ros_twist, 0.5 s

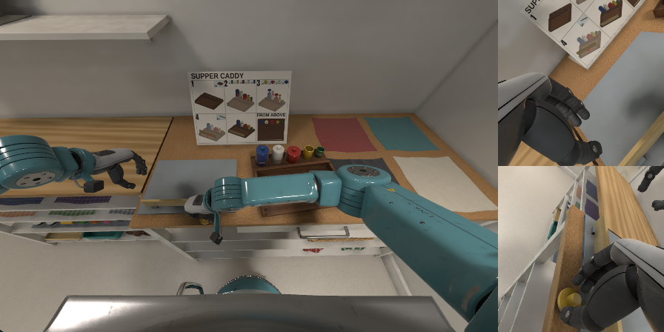R 342 147 832, 0 0 -100, 34 94 0, 32, tips 15 24 124, 21 70 125, 4 70 125. L 415 331 951, 0 0 -100, -98 18 0, 33, tips 15 -23 124, 21 -70 125, 4 -71 126. Base. Head 0 52. Camera 143 0 1356, 62 0 -79, 0 -100 0

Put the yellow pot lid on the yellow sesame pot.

right_twist: {linear: {x: 0.000, y: 0.001, z: -0.007}, angular: {x: 0.02, y: 0.02, z: 0.00}}
right_gripper: {position: 0.032}
right_thumb: {thumb_x: 0.000, thumb_y: 0.000, thumb_z: 0.000}
right_index: {index_x: 0.000, index_y: 0.000, index_z: 0.000}
right_middle: {middle_x: 0.000, middle_y: 0.000, middle_z: 0.000}
left_twist: {linear: {x: 0.000, y: 0.000, z: 0.000}, angular: {x: 0.00, y: 0.00, z: 0.00}}
left_gripper: {position: 0.033}
left_thumb: {thumb_x: 0.000, thumb_y: 0.000, thumb_z: 0.000}
left_index: {index_x: 0.000, index_y: 0.000, index_z: 0.000}
left_middle: {middle_x: 0.000, middle_y: 0.000, middle_z: 0.000}
cmd_vel: {linear: {x: 0.000, y: 0.000}, angular: {z: 0.000}}
head: {pan: 0.00, tilt: 0.00}
